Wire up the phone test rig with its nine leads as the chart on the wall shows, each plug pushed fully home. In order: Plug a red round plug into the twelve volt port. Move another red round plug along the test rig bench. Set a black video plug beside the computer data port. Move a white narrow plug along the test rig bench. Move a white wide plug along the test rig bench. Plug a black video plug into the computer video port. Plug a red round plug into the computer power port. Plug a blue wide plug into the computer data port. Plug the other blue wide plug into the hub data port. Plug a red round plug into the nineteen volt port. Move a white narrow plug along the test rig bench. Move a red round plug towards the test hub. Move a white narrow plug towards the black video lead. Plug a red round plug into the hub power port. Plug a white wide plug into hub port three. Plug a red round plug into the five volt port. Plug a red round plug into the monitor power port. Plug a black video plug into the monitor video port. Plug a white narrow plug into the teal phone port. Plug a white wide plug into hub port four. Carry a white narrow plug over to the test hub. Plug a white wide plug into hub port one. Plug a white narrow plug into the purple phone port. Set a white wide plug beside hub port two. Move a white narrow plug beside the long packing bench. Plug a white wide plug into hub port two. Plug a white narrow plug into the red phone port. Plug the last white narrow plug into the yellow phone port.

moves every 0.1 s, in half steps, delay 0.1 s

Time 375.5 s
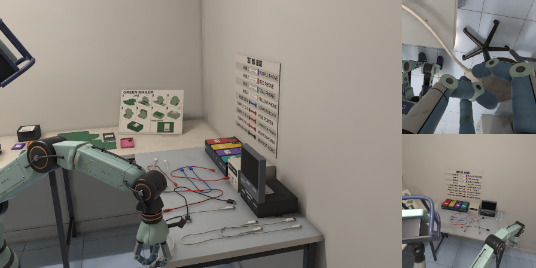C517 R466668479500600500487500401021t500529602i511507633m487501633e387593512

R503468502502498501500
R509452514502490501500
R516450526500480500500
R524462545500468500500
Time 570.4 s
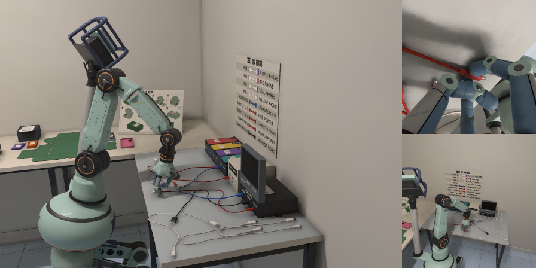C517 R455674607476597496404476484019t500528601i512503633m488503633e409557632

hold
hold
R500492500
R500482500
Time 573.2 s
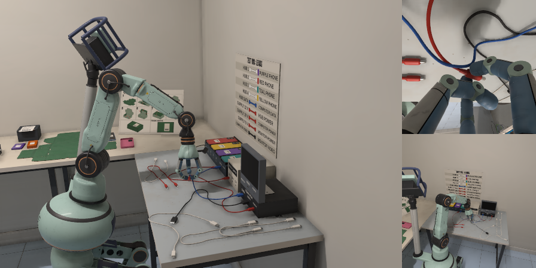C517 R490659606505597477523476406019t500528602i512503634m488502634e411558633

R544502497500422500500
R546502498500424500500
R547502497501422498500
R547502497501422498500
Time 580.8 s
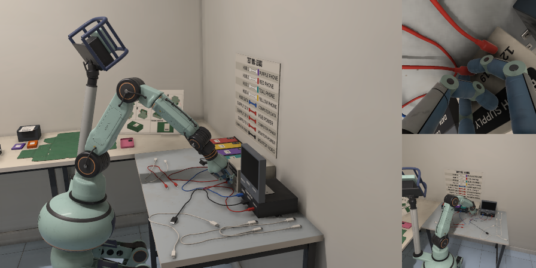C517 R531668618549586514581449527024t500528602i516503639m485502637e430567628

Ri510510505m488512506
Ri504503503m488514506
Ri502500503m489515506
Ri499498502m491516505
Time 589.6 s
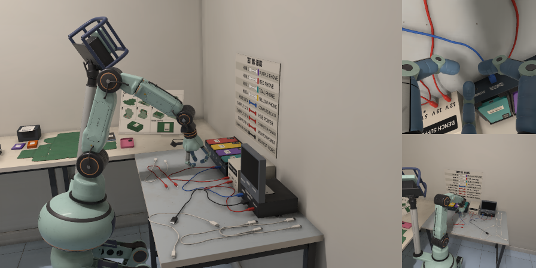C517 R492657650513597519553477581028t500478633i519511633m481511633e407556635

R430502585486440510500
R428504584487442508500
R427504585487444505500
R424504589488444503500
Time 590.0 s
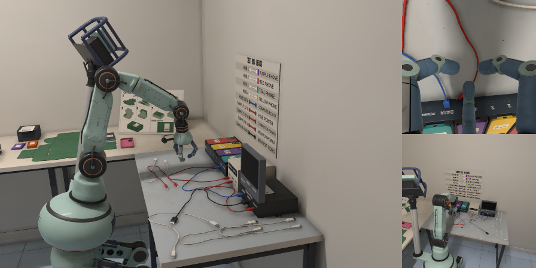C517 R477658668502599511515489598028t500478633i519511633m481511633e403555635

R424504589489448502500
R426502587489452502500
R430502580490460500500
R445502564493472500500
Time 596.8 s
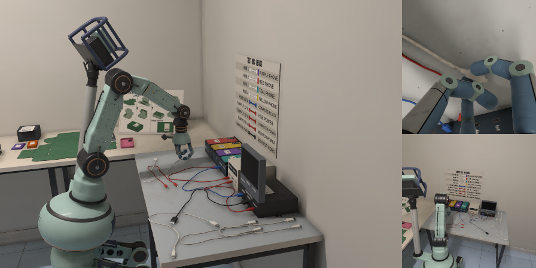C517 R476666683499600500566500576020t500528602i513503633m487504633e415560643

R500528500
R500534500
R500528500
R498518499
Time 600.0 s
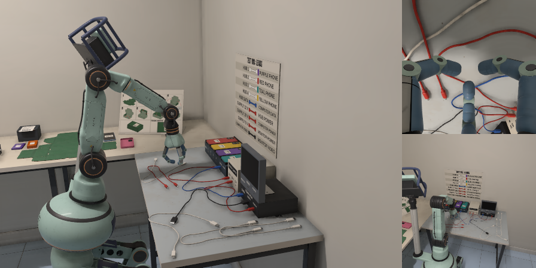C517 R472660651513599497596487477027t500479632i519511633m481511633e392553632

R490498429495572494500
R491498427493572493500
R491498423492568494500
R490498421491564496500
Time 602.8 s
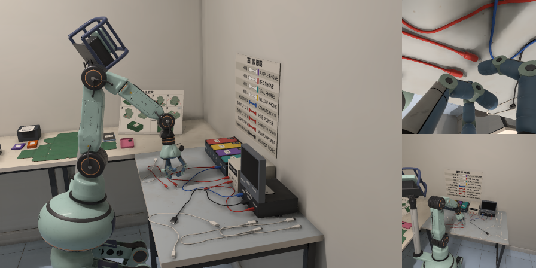C517 R470666624511597479547476415032t500528602i519511633m481511633e394553634

R499538504
R500524500
R500514500
R500510500
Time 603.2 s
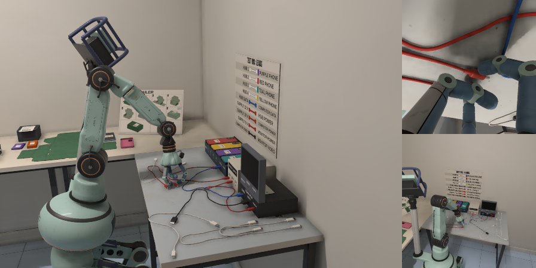C517 R470674625511597479549476416032t500528602i519511633m481511633e400554634

hold
R500506500501500498500
hold
Rm500499500
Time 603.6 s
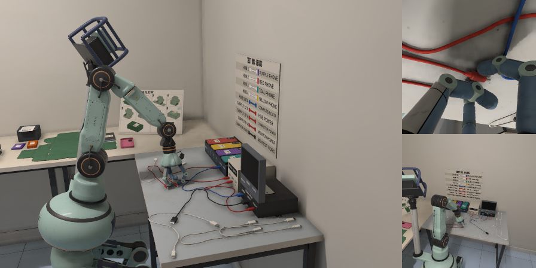C517 R470675626511597478548475416032t500528602i518511633m482511632e400554634

hold
hold
hold
hold
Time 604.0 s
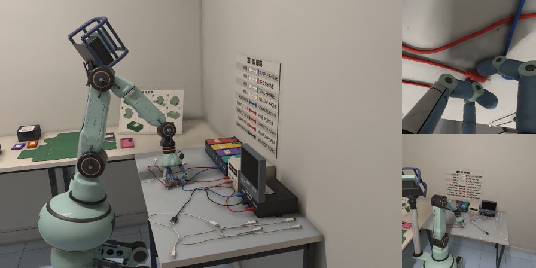C517 R470675626511597478548475416031t500528602i518511632m482511632e400554634

R500500500
R500496500
hold
hold
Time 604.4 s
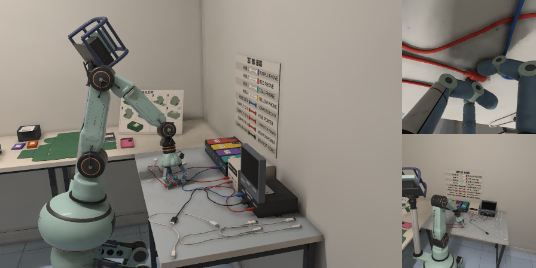C517 R470674626512597479548476416031t500528602i518511633m481511632e400554634

hold
Ri493496502m507496502
Ri492495499m508495500
Ri491494498m509495499
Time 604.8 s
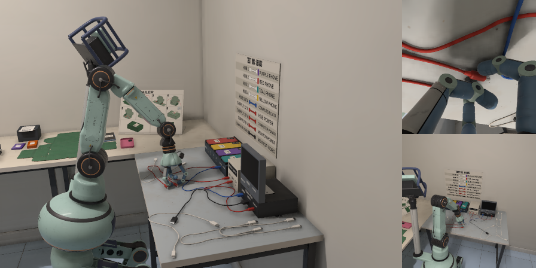C517 R470674626512597479548476416027t500528602i515510634m484509634e400554634

Ri490494496m510494496
Ri490494495m511495495
Ri489495494m511496494
Rt500500498i489497494m511498494
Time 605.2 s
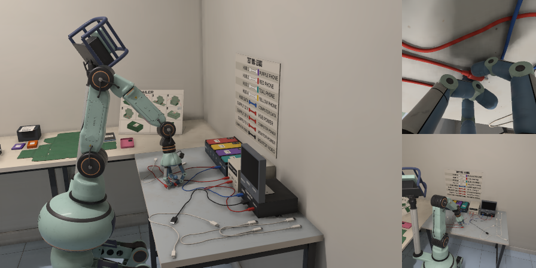C517 R470674626512597479548476416019t500528602i512504634m488503634e399554634

hold
hold
R504484498
R510464500499498502500
R522446513500488500500
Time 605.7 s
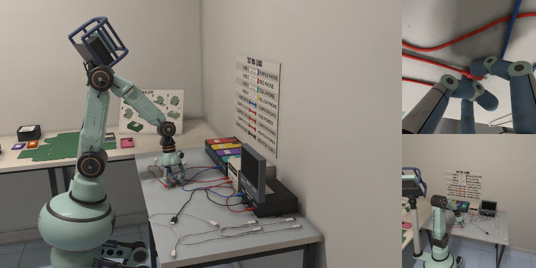C517 R470673625512597479548476416019t500528600i512504634m488503634e399554634

R532438530500478500500
R538438547500472500500
R538446557500468500500
R538454564500464500500
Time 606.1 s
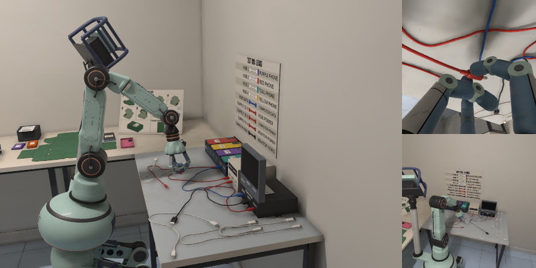C517 R478659633515597481562476425019t500528600i512503634m488503634e395553633

R536458567500462500500
R532462569502462501500
R528466574502460501500
R523472575500458500500
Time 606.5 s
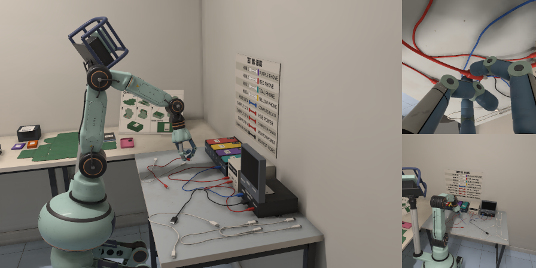C517 R485650648519597486581476446019t500528600i512503634m488503634e398554633

R519476577501456498500
R513480581503456500500
R508484582502456501500
R504490584502454501500
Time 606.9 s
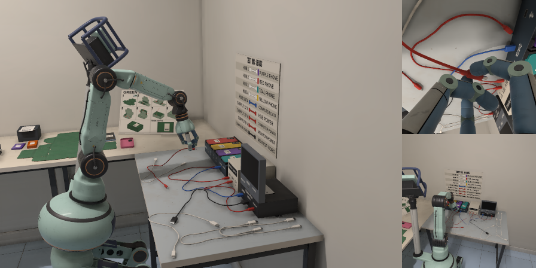C517 R489644666523597493594476475019t500528600i512503634m488503634e402555635

R502496583503456500500
R498504585503456500500
R495512583502456501500
R492518583502456501500
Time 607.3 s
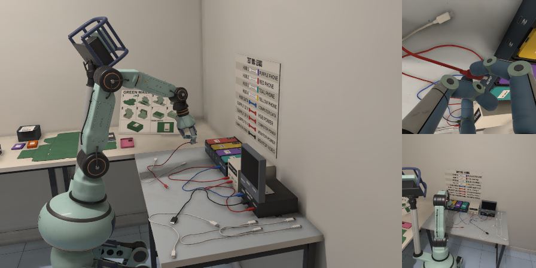C517 R489644684524597501597476508019t500528600i512503634m488503634e407556638

R489526581502456501500
R487532577503458500500
R484538574503460500500
R482542573503462500500
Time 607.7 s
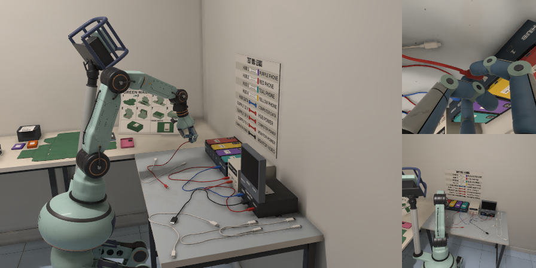C517 R487650702522597509589476538019t500528600i512503634m488503634e413559644

R483546572500466500500
R482546570500468500500
R483544569502472501500
R486534551502480501500
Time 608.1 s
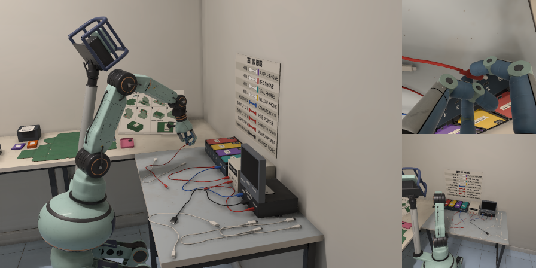C517 R483660718519597513577477560019t500528600i512503634m488503634e418563653

R491522533503486500500
R496510517
hold
hold
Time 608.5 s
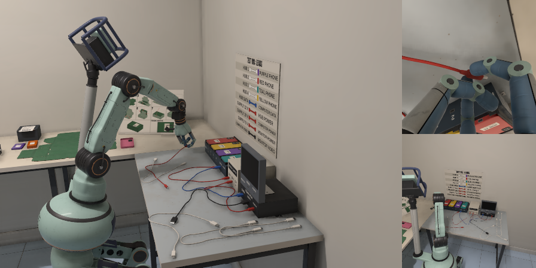C517 R481664724518597516572476566019t500528600i512503634m488503634e420565655

hold
hold
R500510500
R498520499
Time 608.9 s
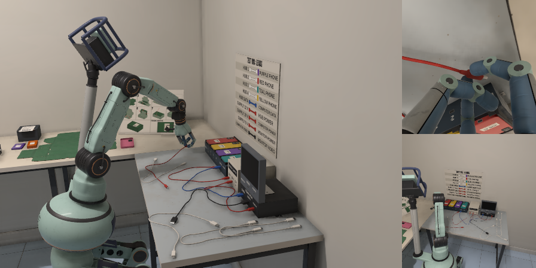C517 R481664724518597516572476565019t500528600i512503634m488503634e420565655

R500516497
hold
R500500500
hold
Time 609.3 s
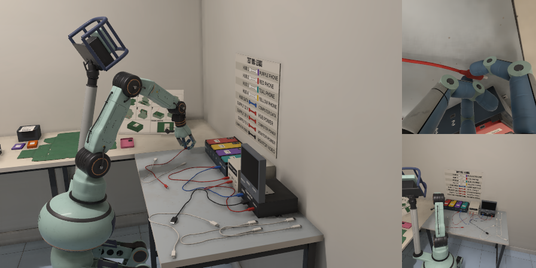C517 R481667724518597516572476565019t500528600i512503634m488503634e420565656

R500502500
R500510500
R500518500
R500528500
R500532500
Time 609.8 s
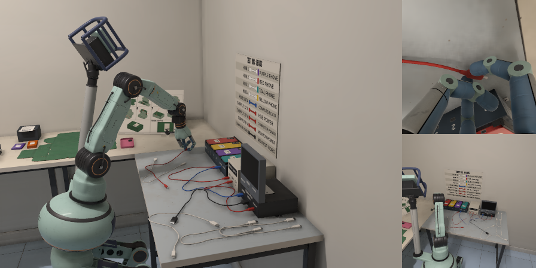C517 R481671724517597516572476565019t500528600i512503634m488503634e422566657

R500526500
R500518500
R500510500
hold
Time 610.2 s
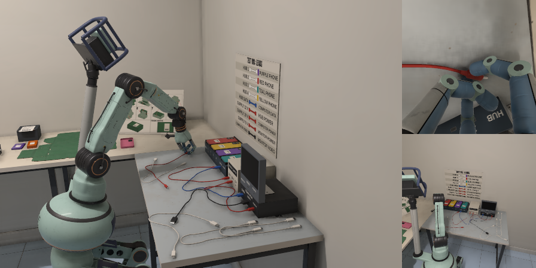C517 R481674724518597516572476565019t500528600i512503633m488503633e423567658

hold
Rt500500499i509506502m491506502
Ri512511508m488511508
Rt500500501i512512507m488512507
Ri512512506m488511506
Ri513509506m487509506
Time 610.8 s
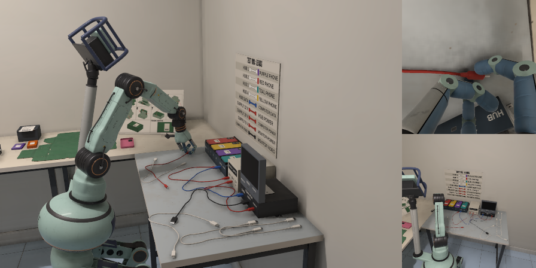C517 R481674724518597516572476565030t500528600i518511636m482511636e422567658

Rt500500502i510504505m489503505
hold
hold
hold
R499488502i499498502m501498502
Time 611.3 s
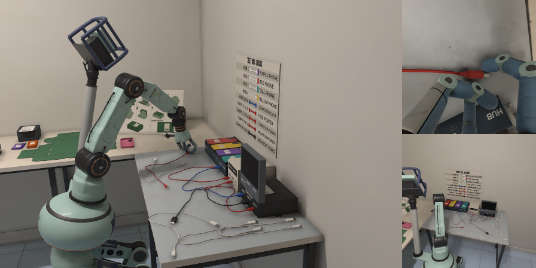C517 R481673724518597517572475565039t500528602i523515638m478514638e422567658

R497464498499498502500i499500500m501500500
R497442476498496503500t500491508i502502502m498502502
R498438447493496507500t500469522i505503499m495503499
R497454422490494510500t500462525i505502495m495502495
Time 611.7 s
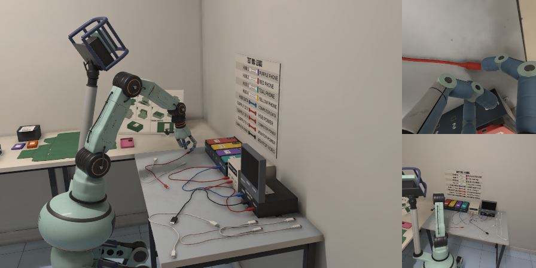C517 R481665720516597516571478567037t500523608i524515640m476515640e419563652

R496476406488492513500t500468518i501499492m499500492
R495490400486492512500t500478510i498498494m503498494
R495494400485492514500t500487505i495497497m505497497
R494494402486492512500t500493503i494496499m506496499
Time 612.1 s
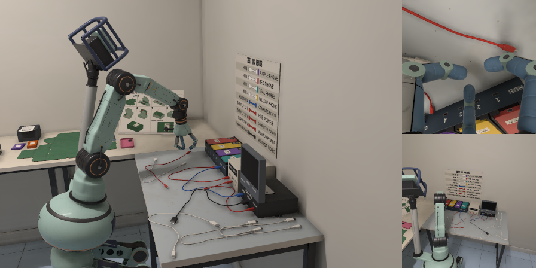C517 R479660700507599508568489572034t500483632i525515633m475515633e415560644

R495494408487492511500t500497500i494497500m505497500
R496496426490494507500
R498498452i498499500
R497500476496500502500
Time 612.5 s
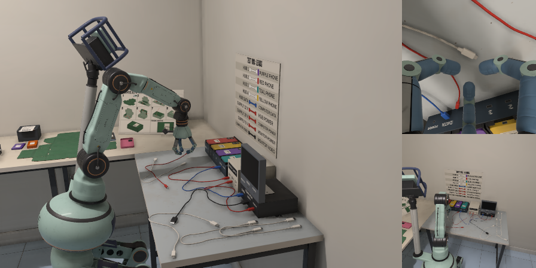C517 R478659682500600501565499576028t500478633i519512633m481511632e411558640

R499500492
hold
hold
Rt500507503
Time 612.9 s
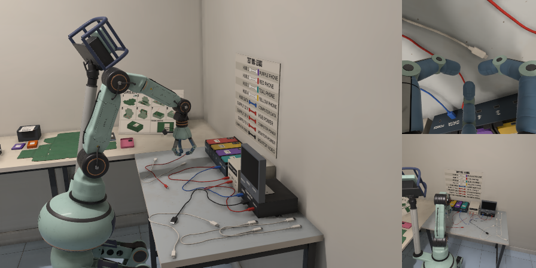C517 R478659680500600500565500576028t500478632i519511633m481511632e411558640

Rt500510505
Rt500517497
Rt500521488
Rt500521487
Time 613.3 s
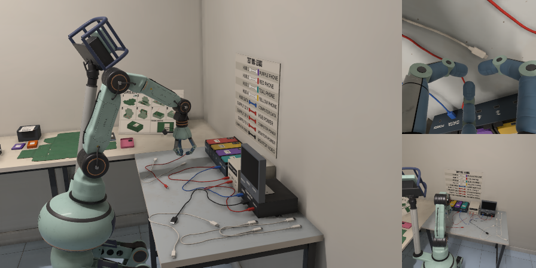C517 R478659680500600500565500576016t500497631i519511633m481511632e411558640

Rt500519485
Rt500517483
Rt500516482
Rt500513485
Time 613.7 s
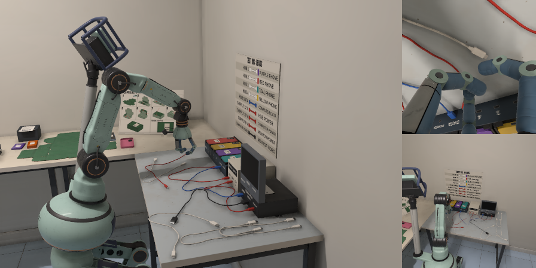C517 R478659680500600500565501576027t500520610i519511633m481511632e411558640

hold
hold
R499510502t500501499
R498520503t500500501
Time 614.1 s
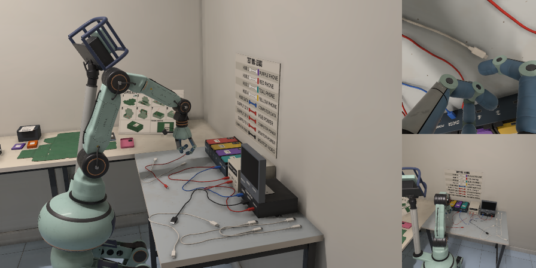C517 R478659680500600500565500576032t500528601i519511633m481511632e412558640

R494534505
R491544506t500500501
R491548506498498499500
R495546504
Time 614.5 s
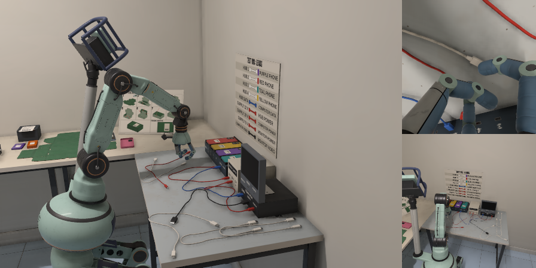C517 R476668682500600499565501576032t500528602i519511633m481511632e415560642

R496536502
R500524500
R500516500
R500512500
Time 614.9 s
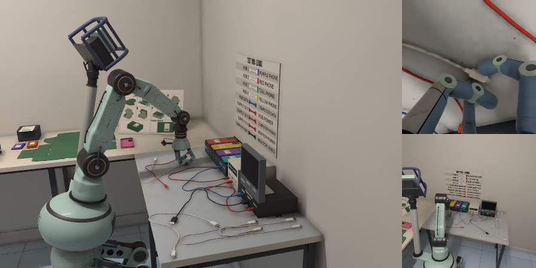C517 R476674682500600499564501576032t500528602i519511633m481511632e417561644

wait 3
R498502499
R498500499i501500501
hold
R500500500
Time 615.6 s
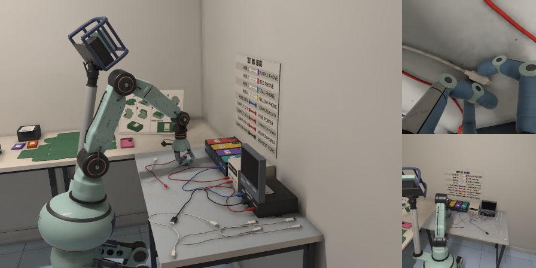C517 R476675682500600499564501576032t500528602i518511632m481511632e417561644

hold
hold
Ri493496502m507495502
Rm509494499
Ri492496502m509494499
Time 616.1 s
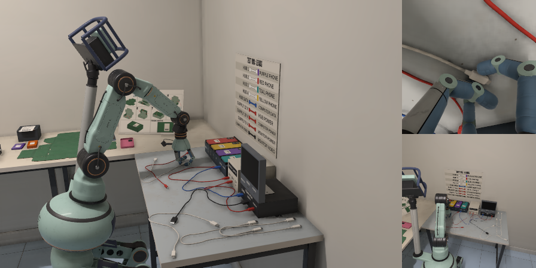C517 R476674682500600499564501576025t500528602i514508633m486508633e417561644

R500502500i489494494m511494495
Ri488493492m512495494
Ri488494491m513496493
Rt500500499i488496492m512499494
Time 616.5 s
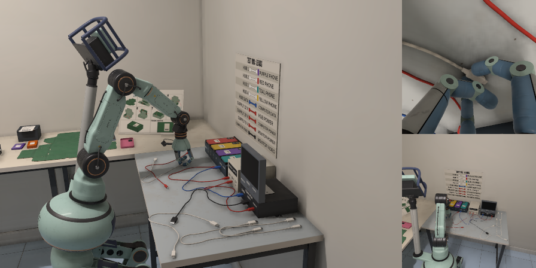C517 R476674682500600499564501576020t500528602i513504633m488502633e417561644

hold
hold
R501486498t500500501
R505468496500502500500
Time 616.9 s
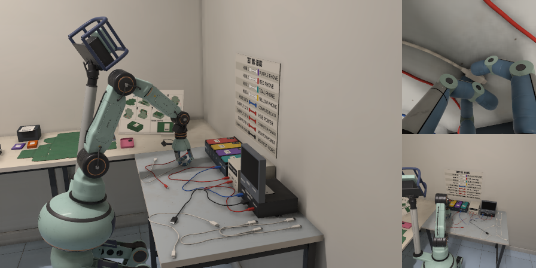C517 R476673682500600499564501576020t500528602i513504633m488502633e417561644

R507448493500512500500
R508434489500522500500
R506428485500532500500
R506428482500540500500
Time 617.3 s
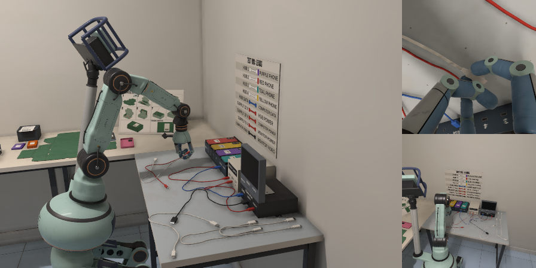C517 R477660679500600499575500566020t500528603i513504633m488502633e411558640

R505434479500540500500
R505438479500536500500
R504450483500528500500
R500466490500516500500
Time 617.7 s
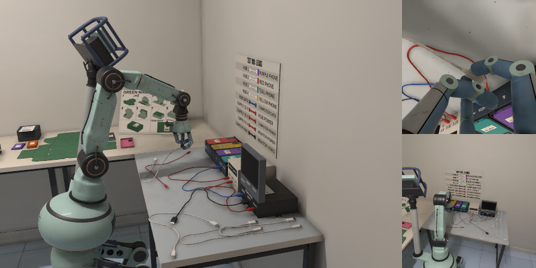C517 R478647675500600500590500544020t500528603i513504633m488502633e406556637

R501484496
hold
R500500500499500502500
R500500500
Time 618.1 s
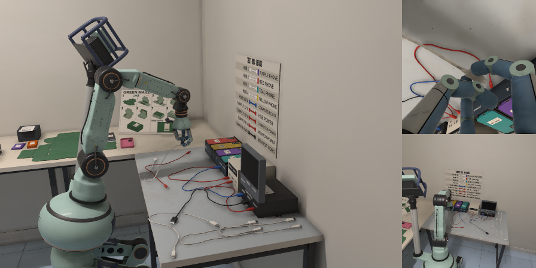C517 R478645675500600500591500541020t500528603i513504633m488502633e405556636

hold
hold
B497496500
B491488500
B484480500
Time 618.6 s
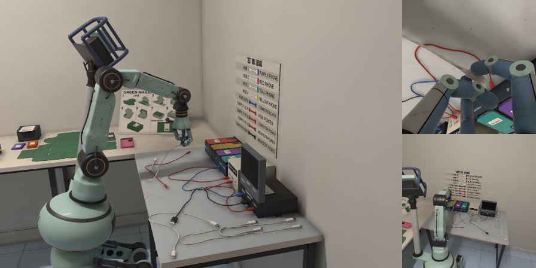C517 R478645674500600499591501541020t500528603i513504633m488502633e404556634

B479474500
B475470500
B474469500
B475470500
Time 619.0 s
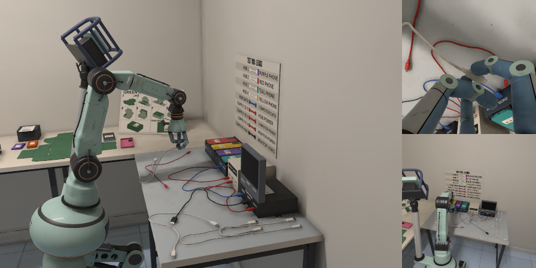C517 R471645660500600499591500541020t500528603i513504633m488502633e398556620

B477472500
B482477500
B488485500
B494493500
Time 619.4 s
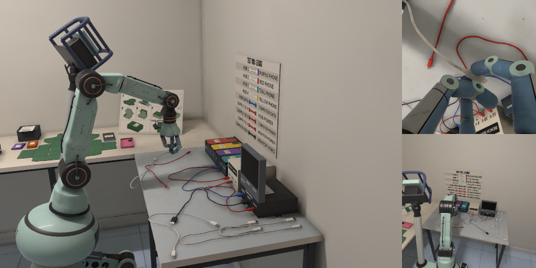C517 R465645646500600500591500541020t500528603i513504633m488502633e392556608

hold
hold
hold
hold
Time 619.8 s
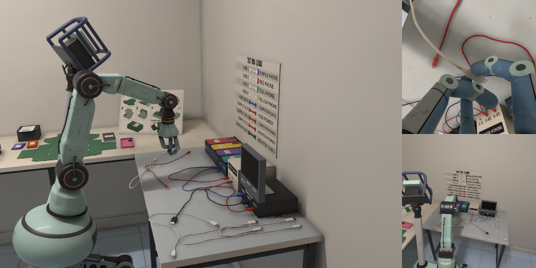C517 R465645646500600499591500541020t500528603i513504633m488502633e392556608

hold
R497498483
R493498465500502500500
R486496441500516500500
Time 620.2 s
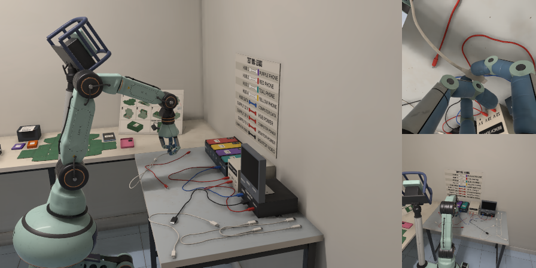C517 R464645645500600499591500541020t500528603i513504633m488502633e391556607

R484494427500530500500
R483494421500540500500
R484496420500546500500
R486500424497550500500
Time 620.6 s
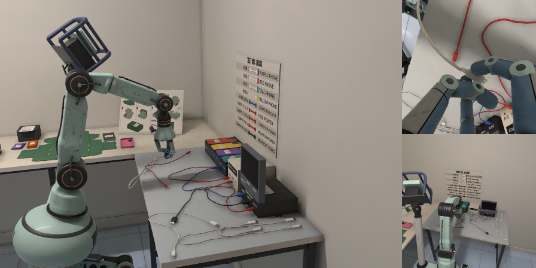C517 R460644628500600500598500519020t500528603i513504633m488502633e381553604

R486502424497554500500
R489506426499554502500
R490510424499556502500
R494516427497558500500
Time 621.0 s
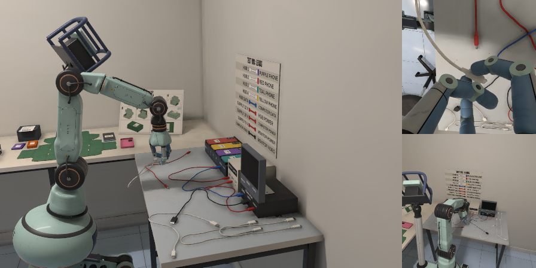C517 R457645611499600501598501478020t500528603i513504633m488502633e376553605

R496520430498558499500
R498524430498558499500
R500528431497556500500
R502532432499556502500
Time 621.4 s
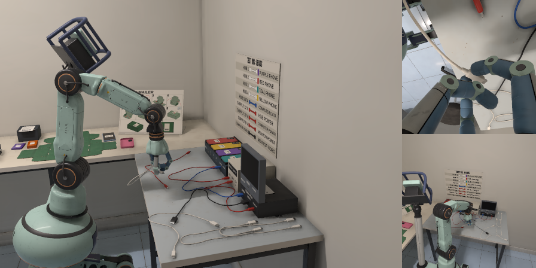C517 R457649596500600501579500439020t500528603i513504633m488502633e378553607

R503536434499554502500
R506538433498554499500
R506540433498550499500
R504542432497546500500
